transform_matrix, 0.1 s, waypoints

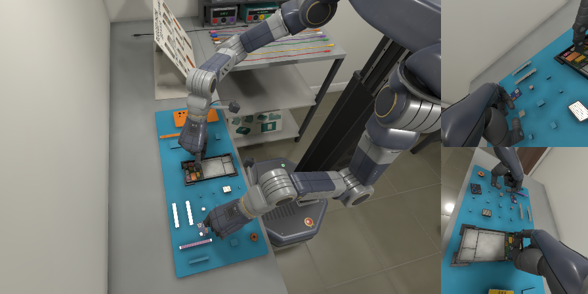R 480 12 862, -9 -17 -98, 48 85 -19, 0, tips 33 78 94, 29 109 122, 5 40 64, -10 37 59, -22 38 55. L 460 249 827, 0 0 -100, -100 -5 0, 8, tips 18 -30 106, 18 -63 108, 7 -43 74, -10 -40 66, -21 -39 60. Base. Camera 553 447 1518, -18 -55 -82, -97 24 5
right matrix: -0.871 0.483 -0.092 0.480 0.492 0.854 -0.170 0.012 -0.004 -0.193 -0.981 0.862; gripper: 0.000; thumb: 0.033 0.078 0.094; index: 0.029 0.109 0.122; middle: 0.005 0.040 0.064; ring: -0.010 0.037 0.059; little: -0.022 0.038 0.055
left matrix: 0.046 -0.999 -0.004 0.460 -0.999 -0.046 -0.002 0.249 0.002 0.004 -1.000 0.827; gripper: 0.008; thumb: 0.018 -0.030 0.106; index: 0.018 -0.063 0.108; middle: 0.007 -0.043 0.074; ring: -0.010 -0.040 0.066; little: -0.021 -0.039 0.060
base: 0.000 0.000 0.000

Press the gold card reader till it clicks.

right matrix: -0.875 0.475 -0.090 0.480 0.484 0.858 -0.171 0.012 -0.004 -0.193 -0.981 0.847; thumb: 0.033 0.078 0.095; index: 0.028 0.109 0.121; little: -0.022 0.037 0.055
left matrix: 0.037 -0.999 -0.004 0.460 -0.999 -0.037 0.000 0.249 -0.001 0.004 -1.000 0.826; gripper: 0.006; thumb: 0.018 -0.032 0.106; index: 0.018 -0.062 0.108; middle: 0.007 -0.043 0.073; little: -0.021 -0.040 0.059
base: 0.000 0.000 0.001
